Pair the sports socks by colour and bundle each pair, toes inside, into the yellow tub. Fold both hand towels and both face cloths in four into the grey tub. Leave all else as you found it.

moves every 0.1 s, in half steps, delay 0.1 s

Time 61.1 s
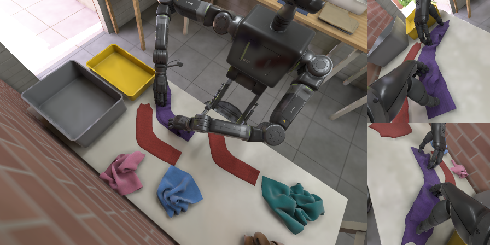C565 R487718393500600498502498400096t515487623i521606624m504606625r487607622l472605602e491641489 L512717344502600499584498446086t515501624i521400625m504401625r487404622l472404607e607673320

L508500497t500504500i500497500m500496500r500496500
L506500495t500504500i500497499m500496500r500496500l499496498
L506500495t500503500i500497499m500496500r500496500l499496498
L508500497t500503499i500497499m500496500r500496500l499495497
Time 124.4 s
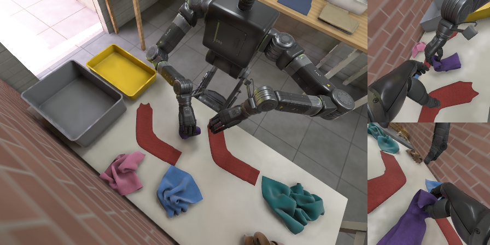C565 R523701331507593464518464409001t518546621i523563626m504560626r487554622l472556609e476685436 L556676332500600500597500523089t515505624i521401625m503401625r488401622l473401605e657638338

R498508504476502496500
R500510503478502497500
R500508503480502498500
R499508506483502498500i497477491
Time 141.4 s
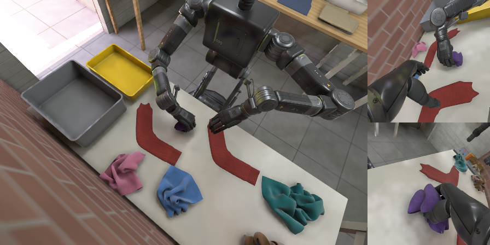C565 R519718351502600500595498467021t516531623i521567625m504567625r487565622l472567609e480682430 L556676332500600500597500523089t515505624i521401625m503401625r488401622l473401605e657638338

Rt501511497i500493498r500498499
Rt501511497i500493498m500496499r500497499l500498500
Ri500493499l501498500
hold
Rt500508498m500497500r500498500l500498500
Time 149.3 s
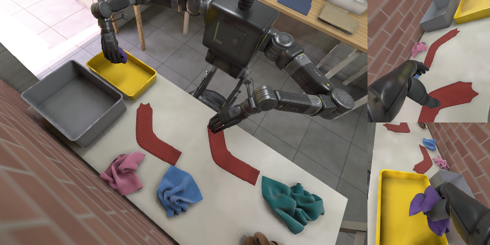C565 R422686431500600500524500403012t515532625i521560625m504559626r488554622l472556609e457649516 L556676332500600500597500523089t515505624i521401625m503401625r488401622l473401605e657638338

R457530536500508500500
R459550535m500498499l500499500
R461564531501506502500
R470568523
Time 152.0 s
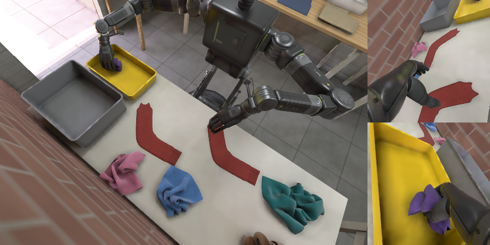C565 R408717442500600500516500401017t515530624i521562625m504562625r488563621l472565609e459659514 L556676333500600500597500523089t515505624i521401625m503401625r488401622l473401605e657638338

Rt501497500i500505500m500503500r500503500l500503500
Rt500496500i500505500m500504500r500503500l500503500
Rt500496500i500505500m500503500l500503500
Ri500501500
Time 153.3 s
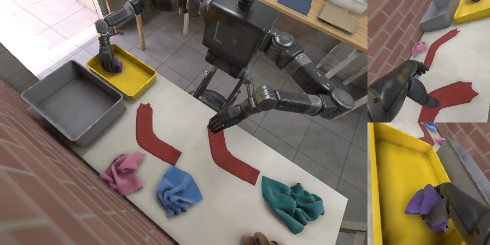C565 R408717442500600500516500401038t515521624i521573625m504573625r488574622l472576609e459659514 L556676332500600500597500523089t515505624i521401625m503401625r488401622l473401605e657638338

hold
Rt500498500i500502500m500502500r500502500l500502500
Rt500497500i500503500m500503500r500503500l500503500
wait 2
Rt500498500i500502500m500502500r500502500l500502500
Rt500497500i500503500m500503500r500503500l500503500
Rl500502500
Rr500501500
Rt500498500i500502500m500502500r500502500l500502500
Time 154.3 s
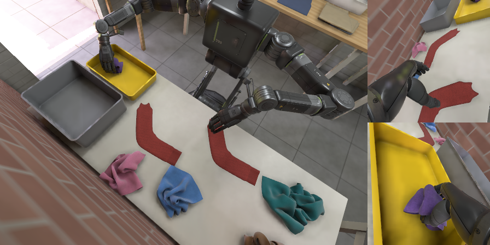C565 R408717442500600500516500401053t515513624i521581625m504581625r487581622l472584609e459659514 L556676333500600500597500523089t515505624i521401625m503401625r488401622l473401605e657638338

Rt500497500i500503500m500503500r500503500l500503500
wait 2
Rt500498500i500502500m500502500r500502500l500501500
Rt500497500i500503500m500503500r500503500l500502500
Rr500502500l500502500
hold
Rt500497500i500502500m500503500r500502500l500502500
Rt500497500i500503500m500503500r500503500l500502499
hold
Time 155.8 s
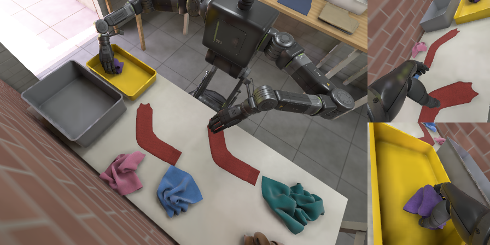C565 R408717442500600500516500401072t515503625i521591625m504591625r487591622l473590609e459659514 L556676332500600500597500523089t515505624i521401625m503401625r488401622l473401605e657638338

Rt500497500i500503500m500503500r500503500l499505498
Rt500496500
hold
Rl500503499
Rt501497500i500503500m500503500r500503500l500505498
hold
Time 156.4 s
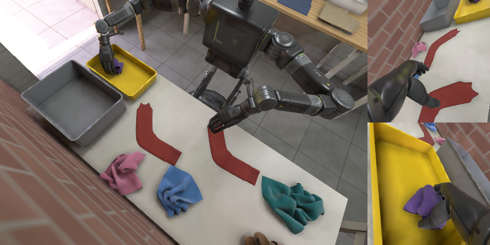C565 R408717442500600500516500401080t514499624i521594625m504594625r487594622l473594607e459659514 L556676332500600500597500523089t515505624i521401625m503401625r488401622l473401605e657638338

hold
hold
Rt500498500i500503500m500503500r500503500l500502499
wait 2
Rt500499500
R501494502
R503478500
R502460499
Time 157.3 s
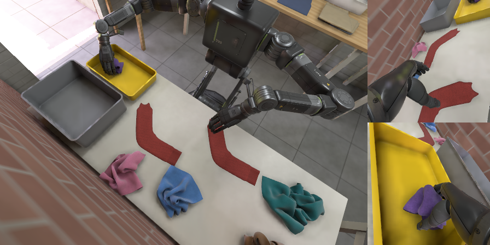C565 R408716442500600500516500401090t515494624i521599625m503599625r487600622l473599605e459659514 L556676332500600500597500523089t515505624i521401625m503401625r488401622l473401605e657638338

R502452499
R500450500
R502450499
R502448499
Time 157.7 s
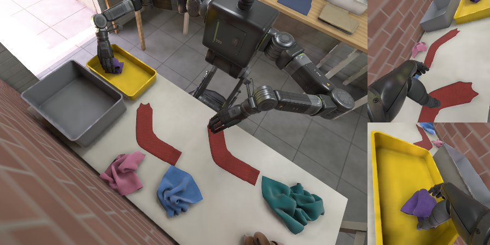C565 R408708442500600500516500401090t515494624i521599625m503599625r487600622l473599605e458655515 L556676332500600500597500523089t515505624i521401625m503401625r488401622l473401605e657638338

R502448499
R502450499
R508450494
R519448488
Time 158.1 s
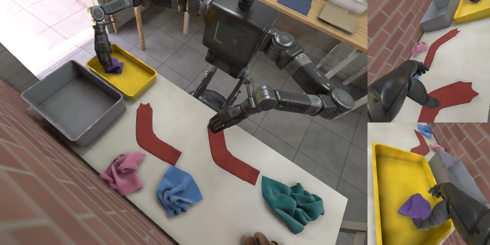C565 R408698442500600500516500401090t515494624i521599625m503599625r487600622l473599605e458651516 L556676333500600500597500523089t515505624i521401625m503401625r488401622l473401605e657638338

R533448477
R543448467
R552448459
R552452459
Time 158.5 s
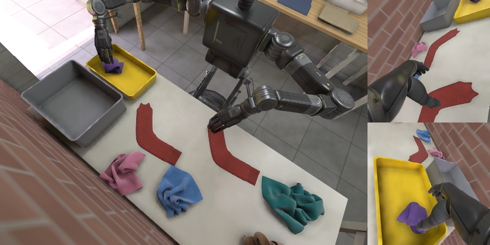C565 R414687438500600500516500401090t515494624i521599625m503599625r487600622l473599605e458647517 L556676333500600500597500523089t515505624i521401625m503401625r488401622l473401605e657638338

R536468472
hold
R503498500
hold
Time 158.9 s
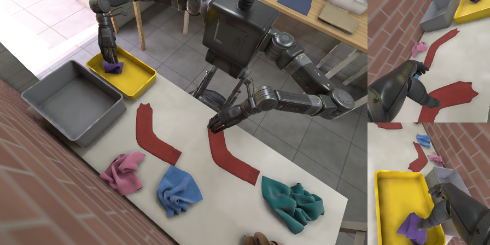C565 R421681432500600500516500401090t515494624i521599625m503599625r487600622l473599605e458646517 L556676332500600500597500523089t515505624i521401625m503401625r488401622l473401605e657638338

hold
R502498499
hold
B502503500
B508514500
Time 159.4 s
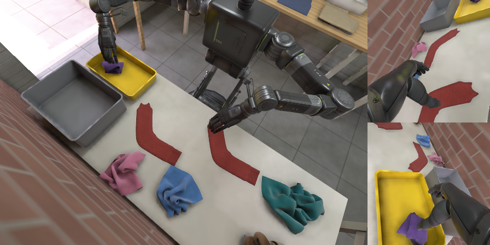C565 R421681432500600500516500401090t515494624i521599625m503599625r487600622l473599605e458645517 L556676332500600500597500523089t515505624i521401625m503401625r488401622l473401605e657638338

B515528500
B522540500
B526548500
B526548500
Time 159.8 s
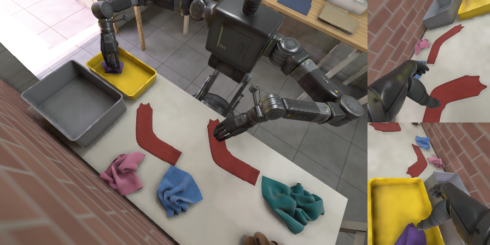C565 R427681420500600500516500401090t515494624i521599625m503599625r487600622l473599605e462646507 L562676320500600499597500523089t515505624i521401625m503401625r488401622l473401605e663638328

B523543500
B518532500
B510517500
hold
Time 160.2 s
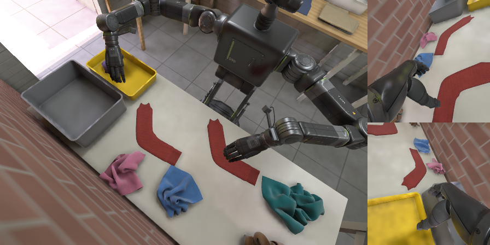C565 R435681401500600501516501401090t515494624i521599625m503599625r487600622l473599605e471646489 L570677301500600500597500523089t515505624i521401625m503401625r488401622l473401605e670638309

hold
hold
hold
hold
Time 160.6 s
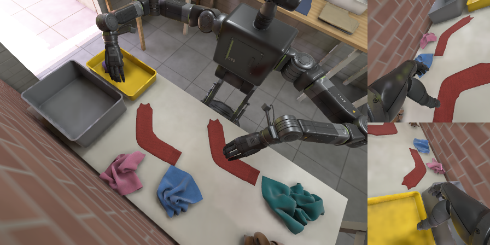C565 R434681403500600500516500401090t515494624i521599625m503599625r487600622l473599605e471645487 L569676303500600499597500523089t515505624i521401625m503401625r488401622l473401605e671638308

hold
hold
hold
R506498498 L503498500
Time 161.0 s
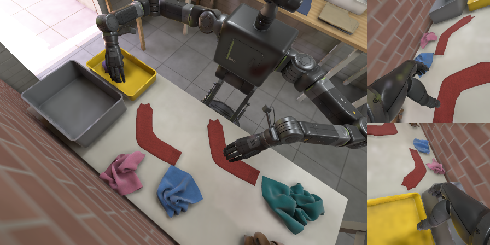C565 R435681402500600500516500401090t515494624i521599625m503599625r487600622l473599605e471646487 L570676302500600500597500523089t515505624i521401625m503401625r488401622l473401605e671638308

R538498483 L509500495500504500500
R570498466500502500500 L517504489500510500500
R588498457 L523504487500512500500
R589498455500502500500 L525506486501512502500
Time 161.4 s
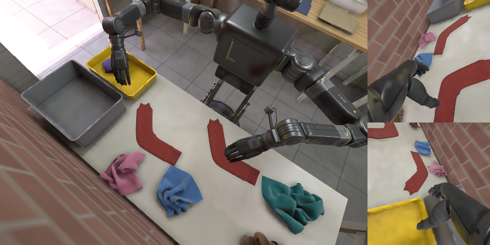C565 R444681398500600500515500401090t515494624i521599625m503599625r487600622l473599605e472643489 L572677301500600500598500519089t515505624i521401625m503401625r488401622l473401605e672638309

R588500457 L521506488501512502500
R586500458 L521508488500512500500
R584500457499502498500 L519510488500512500500
R582500459 L519512488500512500500
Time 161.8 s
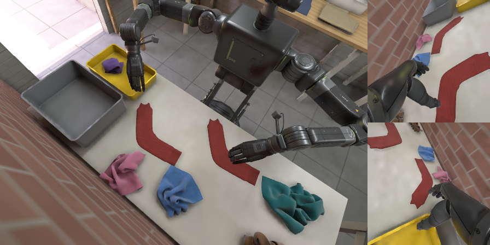C565 R462681389500600500515500401090t515494624i521599625m503599625r487600622l473599605e472645488 L576678299500600500599500510089t515505624i521401625m503401625r488401622l473401605e676638311

R582500459500502500500 L517512489500512500500
R582500459 L518512491500512500500
R579502458 L517512489500512500500
R579502458 L515514490500512500500
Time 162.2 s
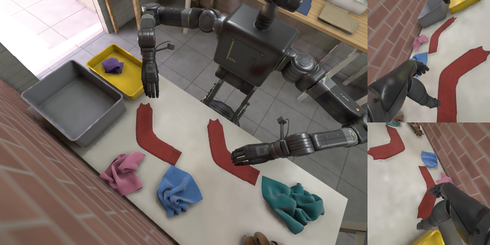C565 R480682381500600500513500401090t515494624i521599625m504599625r487600622l473599605e469655480 L580681297500600500600500501089t515505624i521401625m503401625r488401622l473401605e679639313

R579502458499502498500 L515514490500512500500
R578502460 L515516490500512500500
R576502461 L514514492500512500500
R574502462 L512516493500512500500
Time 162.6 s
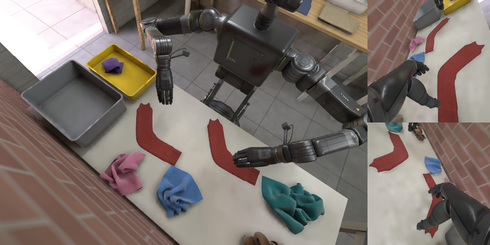C565 R496683373500600500512500401090t515494624i521599625m504599625r487600622l473599605e468665466 L583684295499600500600501492089t515505624i521401625m503401625r488401622l473401605e680640314

R574504462500502500500 L512516493500512500500
R574506462t500501500i500499500m500499500r500499500 L511516491499512498500t500499500i500501500m501501500l499500500
R575508459 L511518491500514500500
R576512458t500502500i500498500m500498500r500498500l500499501 L511520494500514500500t500498500r500501500l500501500
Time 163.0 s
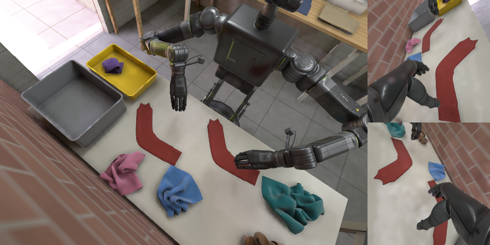C565 R512684365500600500511500401089t515495624i521599625m504599625r487599622l473599605e469673447 L586688293500600500599500483088t515505624i521401625m504401625r488401622l472402606e681640315

R582518456t500505501i500498500 L509522493500514500500i500501500m500501500
R587526455t500502500 L509524493500516500500t500498500
R587532452497502500500t500503500i500498500m500499500r500499500l500499500 L509528493500516500500i500502500m500502500r500502500l499498499
R585536453t500508501i499496501m500497500r500498500l500499501 L511528494500516500500t500498500i500502500m500503500l499498499
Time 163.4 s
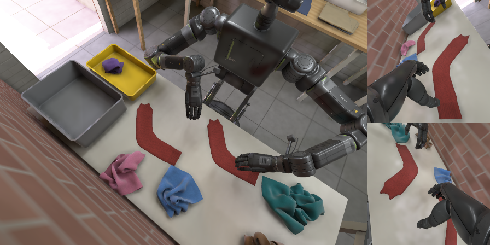C565 R530689356500600500511500401084t515498625i521596625m504597625r487598622l473598606e475679428 L588694291500600500596500473085t515503624i521403625m504402625r488402622l473406607e680642314

R582540456t499500500i500499500m500499500 L509530495500516500500t500499500r500502500
R581544457t500505500i500496500m500497500r500498500l500499501 L509530495501516502500t500498500i500502500m500502500l499498499
R575544459t500497499i500501499m500499500l500502499 L509532495501514502500t500499500r500502500l499498499
R568542464t500502500i500499500m500498500r500498500l500498501 L508530497498514501500t500498500i500502500m500502500l499498499
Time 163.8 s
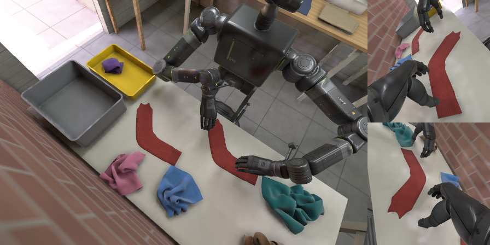C565 R547698346500600500510500401076t515503625i521592626m504594625r487596622l473597606e487686413 L590700290499600501592501462080t515501624i521405625m504405625r488404622l473407608e679644313

R558540470497502500500t500509500i500495500m500496500 L506528498498512501500r500502500
R547538476t500500499i500498500m500498500r500498500l500497501 L503526498500510500500t500498500i500502500m500502500l499498499
R533534484t500501500i500498500r500498500 L502526499r500502500e495500497
R520528490t500494499i500502500 L501524502500504500500
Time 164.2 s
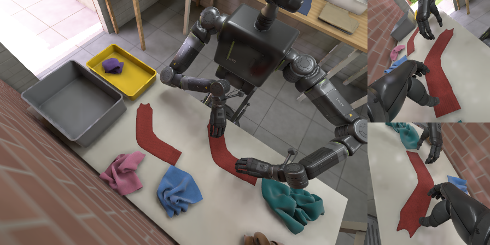C565 R559706340500600499509499400070t515506625i521590625m504591625r487593622l473594607e497691406 L591707289499600501589502454076t515499624i521407625m504407625r488406622l473409608e677646313

R508526497t500497500 L501520502
R503522500l500499501 L500518503
R500520503 L498516501
R500516503l499500500 L500516503
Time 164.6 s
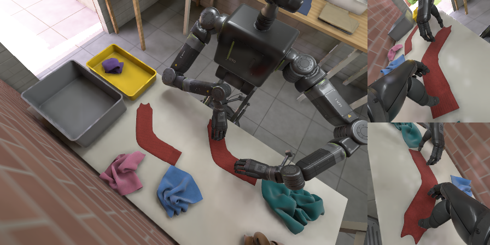C565 R561712339500600499509499400075t515502624i521591626m504592625r487592622l473593608e499693407 L592712288498600501588502453075t515498624i521408625m504408625r488407622l473410609e676647312

R500516503 L501516502
R498516501 L501516502
R498514501 L498514501
R498514501l501500500 L498512501
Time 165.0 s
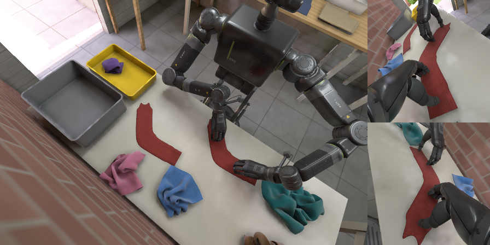C565 R561715339500600499509499400075t515502624i521591626m504592625r487592622l472593608e499695409 L592715288498600501588502453075t515498624i521408625m504408625r488407622l473410609e676648312

R500512503 L500512503
R500508503 L500510503
R500504503
L498500501
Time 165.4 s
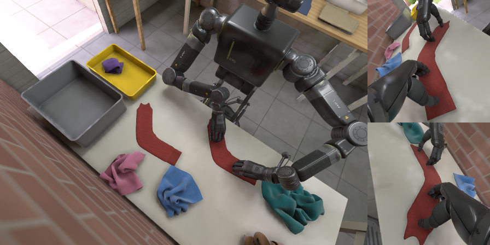C565 R561718339500600499509499400075t515502624i521591626m504592625r487592622l473593608e499696410 L592718288498600501588502453076t515498624i521408625m504408625r488407622l473410609e675649312

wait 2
R499500498t500504500i500499500m500499500r500495500l500497501 L497500502t500496500i500502500m500501500r500505500l500501500
R499500496t501515500i500493500m500496500r500494500l500495502 L495500504t500487500i500507500m500503500r500507500l500502501
R499500496t501528498i500486500m500492500 L494500505t501474499i500513500m500507500
R499500496t502537494i499480499m501488499r500496500l500496501 L494500505t502462494i500520499m500512499r500505500l499501500
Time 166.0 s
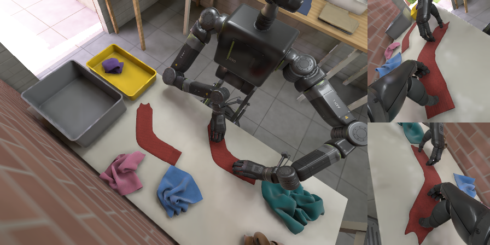C565 R561718338500600499509499400064t515509625i521587626m504589625r487588622l473590609e500696410 L591718289499600501588502453066t515492624i521413625m504410625r488412622l473413610e675649312

R499502496t502530493i499481498m501486499r500492500l500492500 L494500505t503468493i500518498m500513499r500507500l499506500
R498500494t501516495i500487498m500488499r500490500l499493500 L494500505t502482495i500513498m500511499r500508500
R499500496t500498500i500497499m500495499r500494500l499497500 L494498505t500501501i500503500m500504500r500505500l499502499
R500498497t499484505i501504501m500499501r500496500l500497500 L494498505t498516505i500496501r500503500l500503499
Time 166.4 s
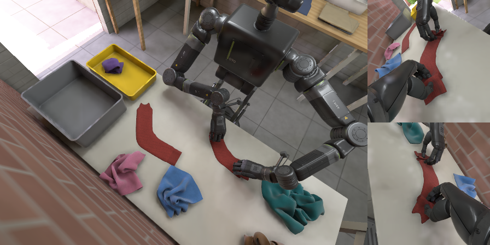C565 R561718337500600499509499400013t517543618i520567624m504574624r487578622l473581610e500696409 L590718289498600501588502453015t517458618i521432624m505424624r488421622l472418610e674649312

R500498497t498474506i500512502m500505502r500502500l500501500 L494498505t498526505i500489501m499497501r500499500l501500500
R499498496t499482504i500507501m500501501r500498500l500497499 L494498505t498517503i500495501m499501501r500503500l501504500
R499500496t499487502i500506501m500502501r500500499l500499499 L494498505t499513502i501495501m500500501r500501500l500501500
R499502496t499494501i501500500m500498500r500497500l500497500 L492500503t500504501i501501501m500502501r500503500l500502500
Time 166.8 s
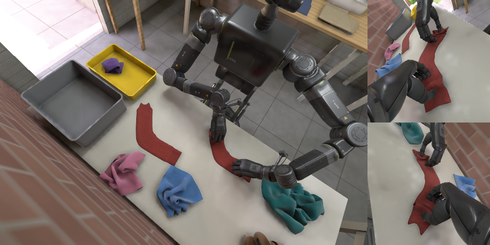C565 R561718336500600499509499400040t515521624i521576625m504576625r487577622l473579609e500695408 L589718290498600501588502453041t515479624i521424625m504423625r488423622l473421609e674650311

R499502496i500499500 Lt500497500i500501500m501500500r500506500l500505500
R499502496t500501500i500496500m500497500r500498500l500496500 L495500504t501489498i500505499m500502499
R499502496t500506499m500499500r500495500l500494500 L494500505t501478495i499509498m500504498
R499502496t501519496i500492498m500496499r500495500 L494500505t503471491i499515497m500508498l500502500
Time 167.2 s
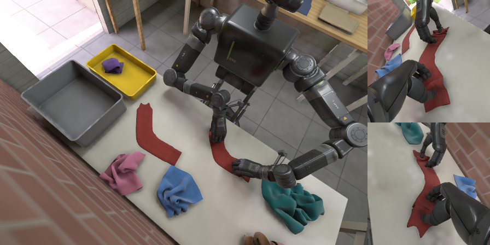C565 R561718335500600499509499400041t515518625i521574626m504574625r487575622l473576609e501695408 L588718290498600501588502453034t515475623i521427625m504425625r488428622l473426609e673650311

R498502494t503531491i500486496m500493498r500495500l500496500 L494500505t503473490i499515496m500508498r500502500l500503500
R499500496t503533488i499483495m500490497r500496500l500497500 L494498505t502481493i500512497m500508499r500504500l500505500
R499498496t502522491i499487497m500491498r500496500l500496500e498494494 L494498505t501490497i500510498m500507500r500506500l500506500
R501498494t501512496i500489498m500493499r500495500l500495500e497494492 L494498505t501491497m500506500r499505500l500505500
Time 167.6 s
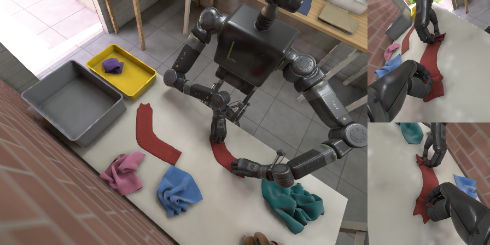C565 R561718333500600499509499400002t517547617i520563623m504565623r487568622l473570609e501695407 L587718291498600501588502453001t517452617i520437623m504434623r488432622l473430609e673650311

R499498496t502511496i500487497m500494499r500495500l500495500 L494498505t501491497i500512497m500505500r500505500l500505500
R500498497t502512495i500486496m500494499r500495500l500495500 L494500505m500505499r500505500l500505500
R499498496t502514494i499485496m500493499r500495500l500495500 L494500505t500492497
R501500494i499485495 L494500505t501488495i499514496m500505499r500503500l500503500
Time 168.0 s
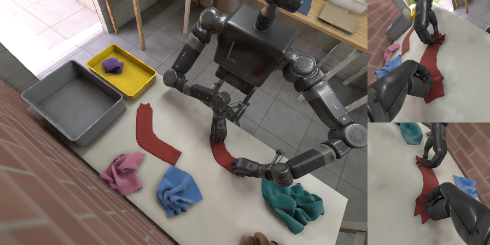C565 R561718332500600499509499400000t517547619i521562624m504562624r487562622l472564609e501694406 L586718292498600501588502453000t518452618i521438624m504439624r488438622l472437609e672650310

R501500494t502516492i499484494m500492498r500497500l500497500 L494500505t501485493i499516495m500506498
R499500496t502518491i500483493m500492497r500497500l500497500 L494500505t501484492i499517494r500502500l500502500
R499500496 L495500504t501483491i500518493m500506498r500502500l500502500
R499500496m501492497r500498500 L495500504t501482491m501506498r500502500l500502500
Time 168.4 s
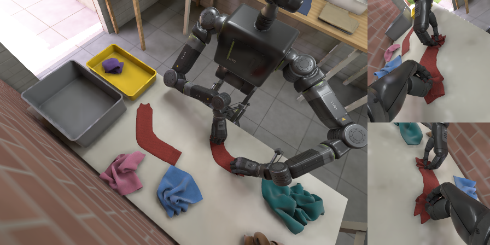C565 R562718331500600499509499400000t517547619i521561625m504560624r487558622l472560609e501694405 L584718292498600501588502453000t517452619i520438625m504440624r488441622l472439609e672651310

R499500496t502518490i499482493l500499500 L494500505m501507498
R499500496t502519490m501492497r500499500l500499500 L494502505i498519493r500502500l500501500
R500500497r500499500 Lt501482490m500507497l500501500
R500500500i498481493l500499500 Li498520493l500502500
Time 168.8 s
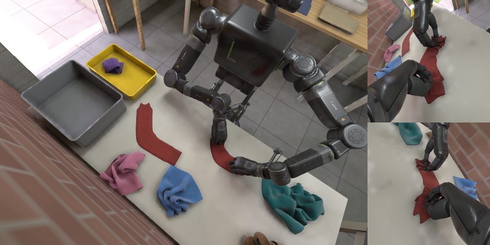C565 R562718330500600499509499400000t518547619i523561625m504559624r487556622l472558609e502694404 L583718293498600501588502453000t518451619i522438625m505441624r488443622l472441609e671651310

Rt501519490m500492497r500499500l500499500 Lt501481490m500507497
Ri497481493 Lr500501500
Rt501520490m500492497r500499500l500499500 Li498520492
Ri497480492r500499500l500499500 Lt501480489i498521492m500507497r500502500l500501500
Rm501492497r500499500l500499500
Rt502520489i499479492r500499500l500499500
Ri500478492m501491496r500499500l500499500 Lm501507497
R498498501r500499500 L498498501
R496486501t502521489r500499500l500499500 L496486501
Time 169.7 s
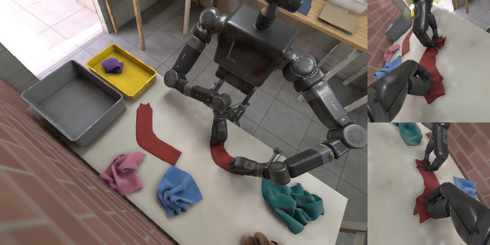C565 R562718329500600498509498400000t517548620i520562626m504558625r487554622l472556609e502694404 L583718293498600501588502453000t517451620i520438626m504442624r488446622l472444609e671651310

R493474501m501491496r500499500 L493474501
R490464500i499478491l500499500 L490464500
R491462502r500499500 L491462502i500521492
R491460502t502522488m501490496 L491460502t502480489m500507497
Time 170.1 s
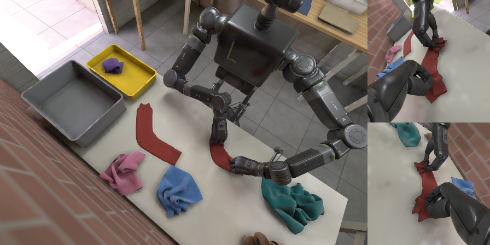C565 R561714329500600499509499400000t518548620i522562626m504558625r487553622l472555609e501692403 L582714293498600501588502453000t517451620i520438626m504443624r488446622l472444609e671650309

R491460502l500499500 L493462501
R491462502 L492462499l500501500
R491464502i495478491r500499500 L491464502t502479489i500522492m501507497
R494478502 L494476502r500501500
